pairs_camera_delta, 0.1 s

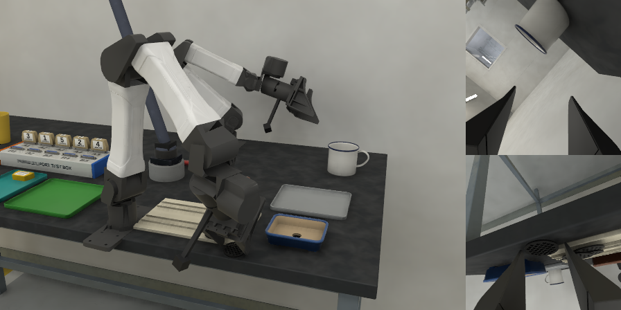R 1 182 931, 35 53 77, -83 -20 52, 57. L 246 -114 1431, 83 38 -40, 34 21 92, 75. Camera 487, 1 -95 -32

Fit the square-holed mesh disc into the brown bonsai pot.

R: position x=+2 y=+1 z=-1 rotation rx=-0.4 ry=+0.2 rz=-0.4 grip=-14
